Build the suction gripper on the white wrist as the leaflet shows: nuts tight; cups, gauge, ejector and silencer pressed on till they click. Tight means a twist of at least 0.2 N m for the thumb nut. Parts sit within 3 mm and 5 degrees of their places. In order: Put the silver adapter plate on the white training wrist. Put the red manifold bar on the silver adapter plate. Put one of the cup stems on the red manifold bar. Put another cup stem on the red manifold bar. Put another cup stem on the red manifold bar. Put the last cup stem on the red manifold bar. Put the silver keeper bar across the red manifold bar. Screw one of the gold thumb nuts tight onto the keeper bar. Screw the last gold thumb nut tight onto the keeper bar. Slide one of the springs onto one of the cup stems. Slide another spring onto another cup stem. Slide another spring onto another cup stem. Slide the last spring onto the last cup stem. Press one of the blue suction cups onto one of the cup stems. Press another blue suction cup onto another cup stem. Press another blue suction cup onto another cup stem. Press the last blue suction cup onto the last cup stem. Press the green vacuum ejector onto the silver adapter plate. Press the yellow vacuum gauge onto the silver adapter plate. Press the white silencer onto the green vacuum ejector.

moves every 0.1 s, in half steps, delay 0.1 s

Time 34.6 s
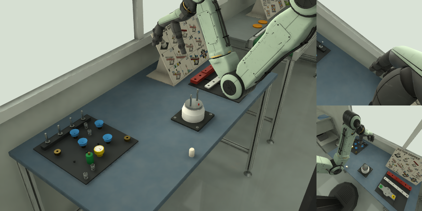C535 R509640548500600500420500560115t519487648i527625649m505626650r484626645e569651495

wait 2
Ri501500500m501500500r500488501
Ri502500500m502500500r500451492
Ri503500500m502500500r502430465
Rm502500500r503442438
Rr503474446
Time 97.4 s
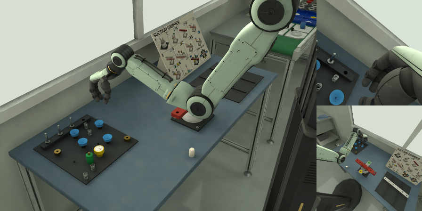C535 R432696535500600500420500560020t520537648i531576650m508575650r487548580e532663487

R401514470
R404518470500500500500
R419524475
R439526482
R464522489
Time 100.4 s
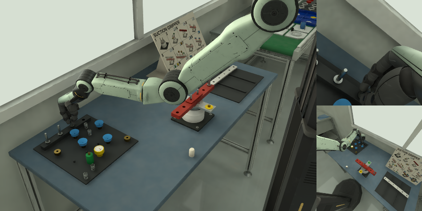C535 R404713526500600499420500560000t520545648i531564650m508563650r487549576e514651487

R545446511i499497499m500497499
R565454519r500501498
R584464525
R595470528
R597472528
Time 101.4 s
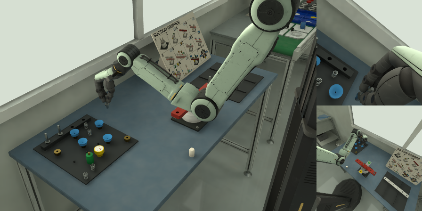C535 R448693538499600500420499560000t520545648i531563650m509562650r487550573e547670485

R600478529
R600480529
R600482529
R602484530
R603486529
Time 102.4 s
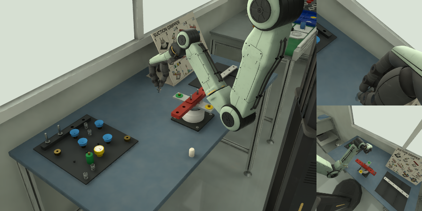C535 R505684554499600500420499560000t520545648i531563650m509562650r487550573e571675479

R603496529
R603498529
R603500529
R603504529
R602508527
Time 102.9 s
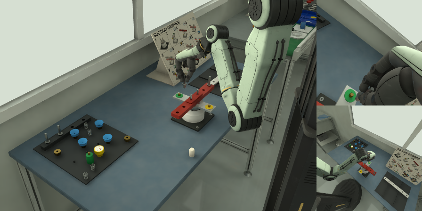C535 R533683561499600500420499560000t520545648i531563650m509562650r487550573e576675478

R588514524
R567520518
R540520512
R517518507
R504510502
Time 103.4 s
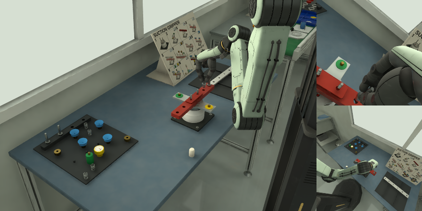C535 R551688566499600500420499560000t520545648i531563650m509562650r487550573e578675478

hold
hold
R499504501501500501500
R498510504502500506500
R499514501
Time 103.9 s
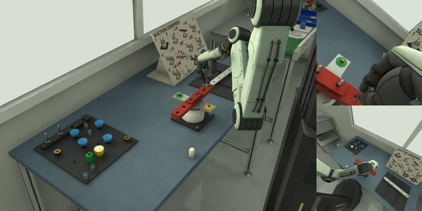C535 R551689566499600500420499560000t520545648i531563650m509562650r487550573e578676477

R500514500501500501500
R500518500
R500520500
R500516500
R500508500
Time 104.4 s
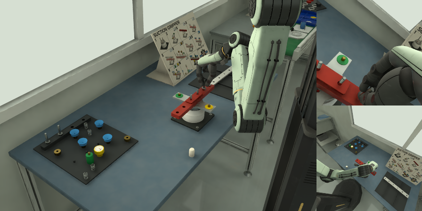C535 R551694566497600501420497560000t520545648i531563650m509562650r487550573e578676475

hold
hold
hold
Rt500503499i499499499m499499499
R500498500t500499500i500504500m500504500r500499503
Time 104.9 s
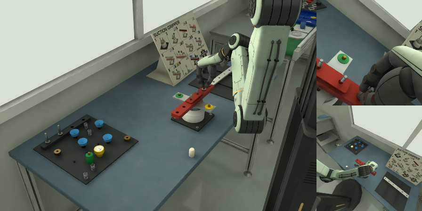C535 R551695567497600501420497560000t520545648i531563650m509562650r487550573e578676474

Rt500494500i501509500m500510500r500499505
Rt500493500i501511500m500512500r500499506
Ri500508500m500509500
Ri499504500m500504500
hold
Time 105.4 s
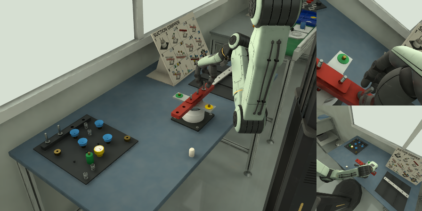C535 R551694567497600501420497560017t520538648i531575650m508575650r487548580e578676474

R500494500
R500474500
R497456500t500499500i500501500m500501500
R488450495
R471454488500498500500
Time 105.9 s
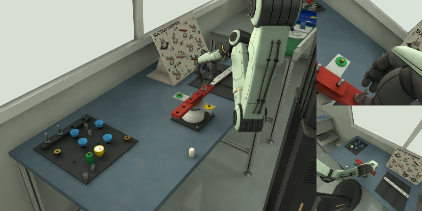C535 R550688566497600502420497560019t520538648i531575650m508575650r487548580e578675478

R440470481500496500500
R411488472500494500500
R400500466500494500500
R399508464499494501500
R399510464499492501500
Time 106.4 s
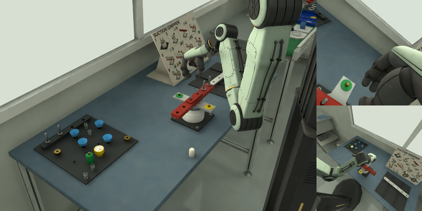C535 R530683559498600501418498557020t520537648i531576650m508576650r487548580e575676477

R400512466500492500500
R400514466501494501500
R400514466500494503500
R399512464500494503500
R397512466499494501500
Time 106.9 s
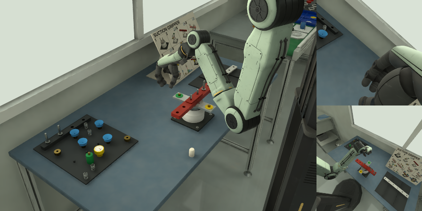C535 R502686550499600501414499551020t520537648i531576650m508576650r487548580e571675478

R399512467499492501500
R399512467500492503500
R400514466501494501500
R400514466501494501500
R399512464500494503500
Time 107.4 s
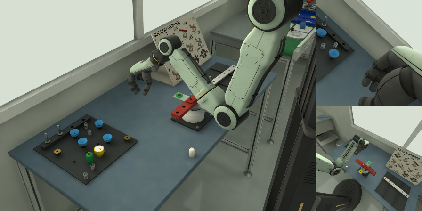C535 R474690540500600501411499546020t520537648i531576650m508576650r487548580e560673482

R397512466499494501500
R399514467499492501500
R399514467500492503500
R400512466501494501500
R400512466501494501500
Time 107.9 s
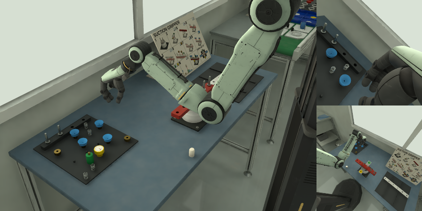C535 R446693530500600500408500540020t520537648i531576650m508576650r487548580e543668485

R399512467500494503500
R399512467499494501500
R399512467500494500500
R400514469501494501500
R404516467500494503500
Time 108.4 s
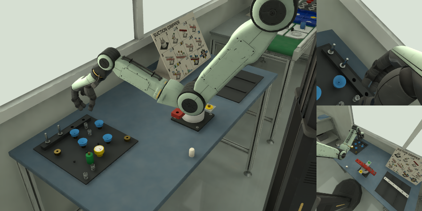C535 R417696521501600500406501534020t520537648i531576650m508576650r487548580e523658487

R407518468500494503500
R418522474500494503500
R435526481
R461524489501498501500
R483518496
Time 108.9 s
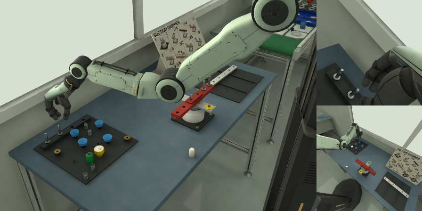C535 R395702513501600499405501530020t520537648i531576650m508576650r487548580e508646486

R496510501
R500502503500500503500
hold
R501502501
hold
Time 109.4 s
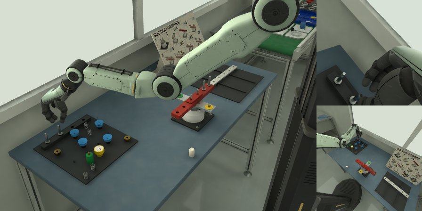C535 R394704513500600500404500529020t520537648i531576650m508576650r487548580e508645487

hold
R501514499
R501530499
R500536500
R500532500
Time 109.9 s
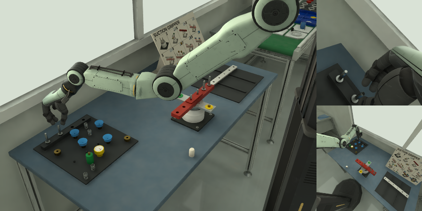C535 R395709513500600500404500529020t520537648i531576650m508576650r487548580e507645487

R501530501
R500528500i500499500m500498500
R500522500t500504500i500496500m500495500
R500514500m500495500
R500508500i500496500m500495500
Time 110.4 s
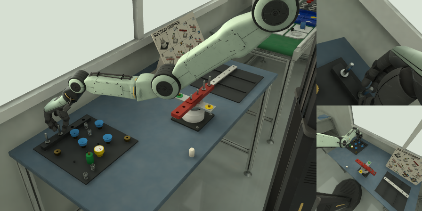C535 R394716513500600500404500529015t520539648i531574650m508573650r487548580e506644487

Rt500503500i500496500m500495500
Rt500503500i500496500m500495500
Ri500495500m500495500
Rt499503500i500495500m500495500
Rt499503500i500495500m500496500
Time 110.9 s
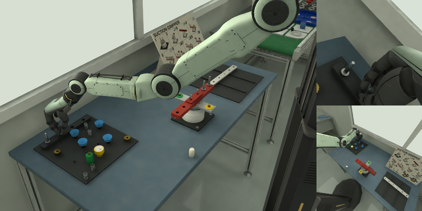C535 R394717513500600500404500529004t520543648i531567650m508565650r487548580e507644487

Rt500504501i500495500m500499500
Rt500502499i499499499m500498499r500500499
R500496500t501502499r500500497
R500474500t501506498i499496499m500495498r500500496
R504452502m500496499r500500496
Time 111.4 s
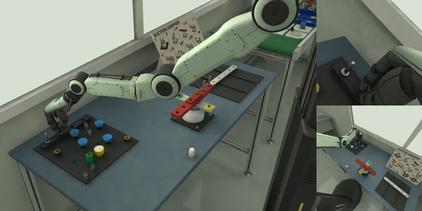C535 R395716513500600500404500529001t520544649i531565650m508563650r487549578e507645487

R521446503501498501500
R542450505t500504499r500501498
R562460509
R576470513499498499500
R587478514
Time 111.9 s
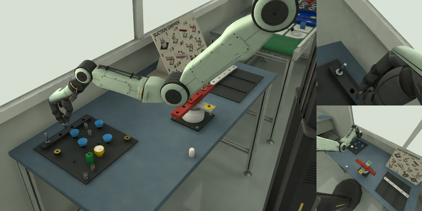C535 R405703515499600501404499528000t520545649i531564651m508560650r487549574e520656486

R597480516
R604482515500498497500
R607482515
R608482516499498499500
R608482516497496497500
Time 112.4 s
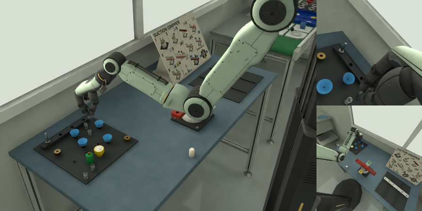C535 R433697519498600501404498527000t520545649i531564651m508560650r487550574e542668483

R607482518
R607484518
R607484515500498497500
R607484515
R608484516500498497500
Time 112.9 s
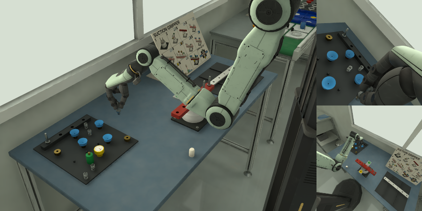C535 R462692523499600500403498525000t520545649i531564651m508560650r487550574e561674479

R608484516
R607484518499498496500
R607486518499496496500
R608486516
R608486516499498499500
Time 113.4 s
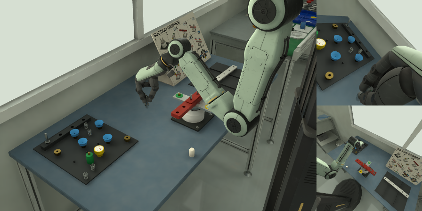C535 R492687527499600500403499523000t520545649i531564651m508560650r487550574e575676471

R607488518
R605490516499498496500
R598496514
R581508513
R557518510500498497500
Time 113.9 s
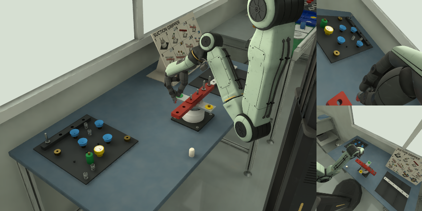C535 R521684531499600500402499521000t520545649i531564651m508560650r487550574e579676464

R532522506
R513518502
R504510502
hold
hold
